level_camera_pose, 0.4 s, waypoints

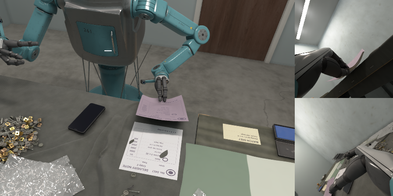R -404 445 778, 99 -3 -10, -10 -2 -100, 96, tips 15 -12 123, 21 106 124, 4 106 125. L 84 642 774, 5 39 -92, -2 92 39, 0, tips 15 -39 125, 21 -48 125, 4 -47 126. Camera 1396, 3 64 77, 100 -4 0
R399611445599497490490498400096t500500500i500500500m500500500 L521661444505539408498592539000t500500500i500500500m500500500

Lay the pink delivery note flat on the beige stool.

L522661444505539408498592539000t501491498i500501499m500503498
